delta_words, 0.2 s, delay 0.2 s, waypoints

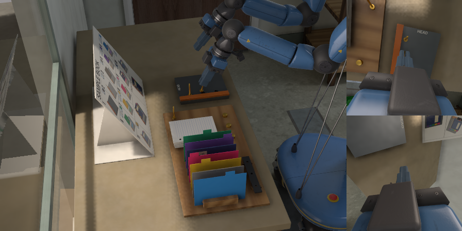R 45 999 1598, -63 77 -15, -76 -64 -11, 0. L 61 1042 1427, -45 89 -7, -14 0 99, 3. Base. Camera 1109, -3 64 77, 100 5 0

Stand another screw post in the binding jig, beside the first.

R up 1 L right 5 down 9 away 1 close 3 B500500500
